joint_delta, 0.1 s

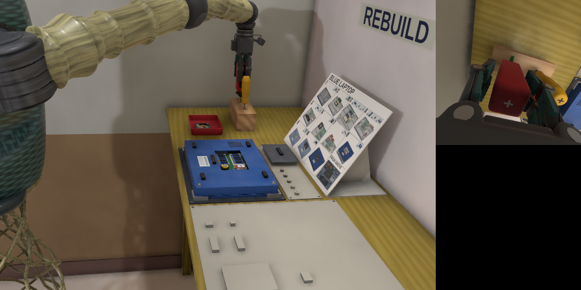R joints 103 -8 36 28 -35 -79 -118, 1021 45 176, 0 -1 -100, -62 -79 1, 56. Torso joints 690. Camera -239 -1053 607, 66 63 -40, 71 -71 5

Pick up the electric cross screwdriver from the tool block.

R500500500501500500500460
